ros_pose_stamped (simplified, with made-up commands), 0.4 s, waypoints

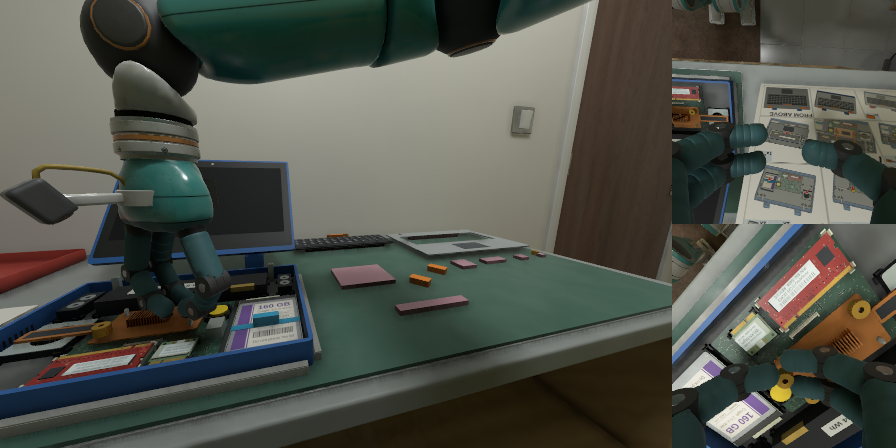R 424 73 36, 0 0 -100, 64 77 0, 4, tips 0 -12 129, 12 6 129, -12 12 131. L 371 342 248, 0 1 -100, 1 100 1, 24, tips 0 22 129, 12 -20 131, -12 -20 130. Base. Camera 188 -24 164, 95 -25 -18, -25 -97 0
right_pose: {position: {x: 0.4241, y: 0.0733, z: 0.0360}, orientation: {x: -0.343, y: -0.939, z: -0.001, w: 0.001}}
right_gripper: {position: 0.0036}
right_thumb: {thumb_x: 0.0000, thumb_y: -0.0121, thumb_z: 0.1293}
right_index: {index_x: 0.0115, index_y: 0.0056, index_z: 0.1292}
right_middle: {middle_x: -0.0115, middle_y: 0.0117, middle_z: 0.1311}
left_pose: {position: {x: 0.3708, y: 0.3420, z: 0.2482}, orientation: {x: -0.003, y: -1.000, z: -0.005, w: 0.001}}
left_gripper: {position: 0.0245}
left_thumb: {thumb_x: 0.0000, thumb_y: 0.0215, thumb_z: 0.1293}
left_index: {index_x: 0.0115, index_y: -0.0197, index_z: 0.1307}
left_middle: {middle_x: -0.0115, middle_y: -0.0204, middle_z: 0.1305}
base: {forward: 0.0000, left: 0.0000, turn_left: 0.000}

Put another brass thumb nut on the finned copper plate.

right_pose: {position: {x: 0.4249, y: 0.0727, z: 0.0342}, orientation: {x: -0.343, y: -0.939, z: -0.003, w: -0.002}}
right_gripper: {position: 0.0000}
right_thumb: {thumb_x: 0.0000, thumb_y: -0.0102, thumb_z: 0.1281}
right_index: {index_x: 0.0115, index_y: 0.0058, index_z: 0.1293}
right_middle: {middle_x: -0.0115, middle_y: 0.0076, middle_z: 0.1292}
left_pose: {position: {x: 0.3706, y: 0.3420, z: 0.2483}, orientation: {x: -0.003, y: -1.000, z: -0.005, w: 0.000}}
left_gripper: {position: 0.0243}
left_thumb: {thumb_x: 0.0000, thumb_y: 0.0221, thumb_z: 0.1293}
left_index: {index_x: 0.0115, index_y: -0.0196, index_z: 0.1308}
left_middle: {middle_x: -0.0115, middle_y: -0.0203, middle_z: 0.1305}
base: {forward: 0.0000, left: 0.0001, turn_left: 0.000}
